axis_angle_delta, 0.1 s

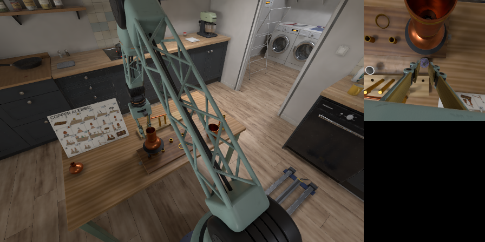R 791 -20 114, -10 1 -100, 9 100 0, 30. Base. Camera 50 165 898, 61 -40 -68, -54 -84 0

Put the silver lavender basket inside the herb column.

position: 0.0 0.0 -0.4; rotation: -0.10 -0.99 -0.05 0.5
base: 0.0 0.0 0.0
